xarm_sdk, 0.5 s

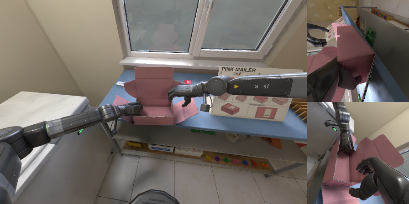R 546 -69 149, 28 12 -95, 31 93 21, 57, tips 15 11 124, 21 83 125, 4 82 125, -12 82 122, -28 86 110. L 579 168 33, 80 7 -60, -8 100 0, 0, tips 13 -40 123, 20 -52 125, 3 -52 124, -12 -52 121, -29 -51 110. Base. Head 6 38. Camera 126 8 543, 72 8 -69, 11 -99 -1
right.set_servo_cartesian([546.4, -69.1, 148.7, 167.6, 12.9, 158.8])
right.set_gripper_position(500)
right.move_thumb(15.3, 10.6, 124.1)
right.move_index(21.1, 82.6, 125.3)
right.move_middle(4.2, 81.6, 125.4)
right.move_ring(-12.1, 81.7, 122.1)
right.move_little(-28.0, 86.0, 109.9)
left.set_servo_cartesian([579.2, 168.3, 33.5, -179.6, 53.0, -174.8])
left.set_gripper_position(0)
left.move_thumb(12.8, -40.5, 122.7)
left.move_index(20.0, -51.9, 125.2)
left.move_middle(2.9, -52.0, 124.3)
left.move_ring(-12.3, -51.7, 121.2)
left.move_little(-29.4, -50.9, 109.8)
base.move(0.0, 0.0, 0.0)
head.move(6.1, 38.1)

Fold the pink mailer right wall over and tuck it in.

right.set_servo_cartesian([549.9, -73.3, 160.7, 163.4, 5.9, 143.0])
right.set_gripper_position(552)
right.move_thumb(15.4, 7.7, 123.9)
right.move_index(21.4, 85.3, 125.2)
right.move_middle(3.8, 85.9, 125.3)
right.move_ring(-12.1, 85.6, 122.0)
right.move_little(-28.0, 89.1, 109.6)
left.set_servo_cartesian([577.8, 170.0, 20.7, -179.7, 53.6, -174.8])
left.move_thumb(20.7, -77.7, 100.1)
left.move_index(19.3, -29.6, 113.6)
left.move_middle(4.6, -41.8, 118.5)
left.move_ring(-12.1, -46.7, 118.9)
left.move_little(-27.2, -47.9, 108.6)
